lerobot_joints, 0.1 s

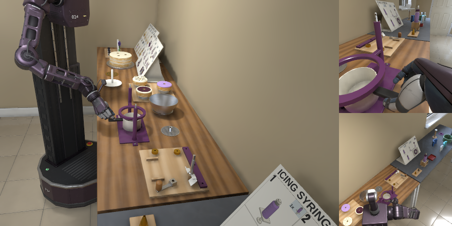R joints 19 38 -66 90 -24 -47 143, 475 -137 76, 43 48 -76, 75 -67 0, 20, tips 12 17 105, 13 62 105, 5 36 62, -8 34 59, -18 33 48. Torso joints 841. Base. Camera 1212 -935 707, -42 77 -48, 85 52 10
{"j1.pos": 18.6, "j2.pos": 38.3, "j3.pos": -65.5, "j4.pos": 90.2, "j5.pos": -24.4, "j6.pos": -46.7, "j7.pos": 143.0, "grip.pos": 25, "thumb_x.pos": 12.1, "thumb_y.pos": 16.6, "thumb_z.pos": 104.6, "index_x.pos": 12.8, "index_y.pos": 62.1, "index_z.pos": 105.2, "middle_x.pos": 5.4, "middle_y.pos": 36.5, "middle_z.pos": 61.8, "ring_x.pos": -8.2, "ring_y.pos": 33.8, "ring_z.pos": 59.0, "little_x.pos": -18.1, "little_y.pos": 33.0, "little_z.pos": 48.2, "t1.pos": 840.7, "forward.pos": 0.0, "left.pos": 0.0, "turn_left.pos": 0.0}

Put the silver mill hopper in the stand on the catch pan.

{"j1.pos": 18.2, "j2.pos": 43.1, "j3.pos": -64.5, "j4.pos": 99.0, "j5.pos": -20.7, "j6.pos": -50.4, "j7.pos": 140.1, "grip.pos": 25, "thumb_x.pos": 12.1, "thumb_y.pos": 16.7, "thumb_z.pos": 104.6, "index_x.pos": 12.8, "index_y.pos": 62.0, "index_z.pos": 105.3, "middle_x.pos": 5.4, "middle_y.pos": 36.5, "middle_z.pos": 62.0, "ring_x.pos": -8.2, "ring_y.pos": 33.7, "ring_z.pos": 56.5, "little_x.pos": -18.0, "little_y.pos": 33.0, "little_z.pos": 49.7, "t1.pos": 840.7, "forward.pos": 0.0, "left.pos": 0.2, "turn_left.pos": 0.0}
